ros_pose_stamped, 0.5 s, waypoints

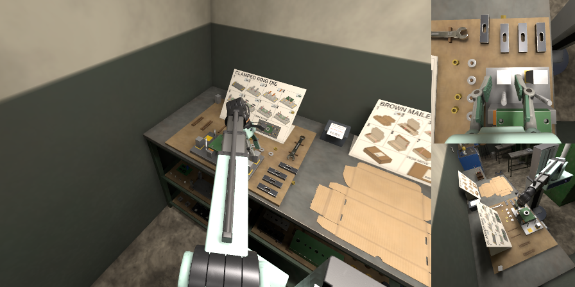R 226 -554 104, -51 -1 -86, -2 100 0, 46. Base. Camera 1 102 792, 41 -59 -70, -83 -56 0
pose: {position: {x: 0.2257, y: -0.5540, z: 0.1041}, orientation: {x: 0.008, y: -0.965, z: 0.003, w: 0.263}}
gripper: {position: 0.0456}
base: {forward: 0.0000, left: 0.0000, turn_left: 0.000}

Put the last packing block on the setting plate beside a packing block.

pose: {position: {x: 0.3442, y: -0.5784, z: 0.1417}, orientation: {x: 0.152, y: -0.962, z: 0.027, w: 0.226}}
gripper: {position: 0.0496}
